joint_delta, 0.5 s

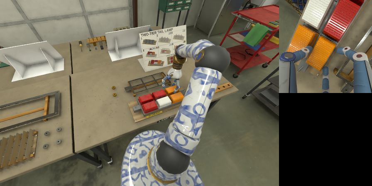R joints 45 44 26 84 -16 72 -22, 470 -219 919, -23 15 -96, 97 12 -22, 74, tips 0 -47 147, 36 21 146, -39 23 146. Torso joints 531. Base. Camera 12 131 1548, 59 -16 -79, -26 -97 0

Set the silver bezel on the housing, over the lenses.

R503479504493509527495499t500502499i502501500m500499500 B500500500
